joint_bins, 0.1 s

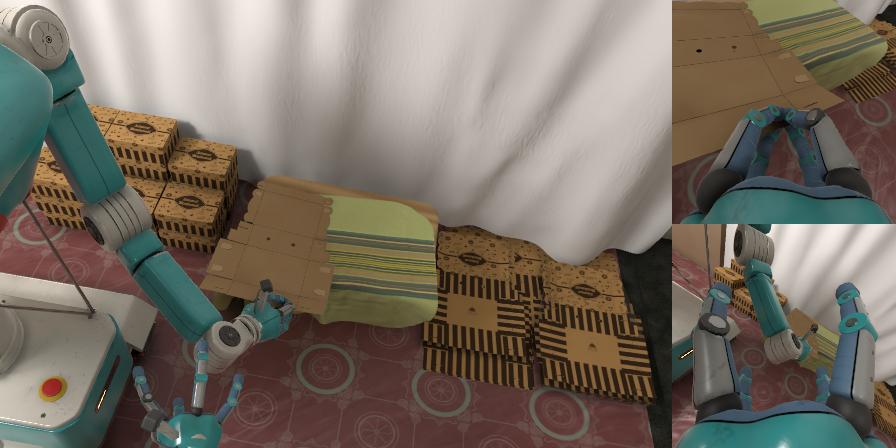R joints 43 23 -10 90 105 -88 32, 457 -71 446, -31 94 -15, 90 25 -35, 126, tips 0 -73 123, 72 0 123, 0 72 123, -72 0 123. L joints 49 -9 -19 51 120 89 68, 544 199 231, 39 77 -51, 75 6 66, 0, tips 0 5 122, 5 0 123, 0 -6 122, -5 0 122. Torso joints 19. Camera 661 -401 1263, -4 63 -78, 99 15 7

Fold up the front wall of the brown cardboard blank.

128 128 128 128 128 128 128 255 128 128 128 128 128 128 128 128 128 128 128 128 133 129 122 117 136 128 134 0 128 128 128 128 128 128 128 128 128 128 128 128 128
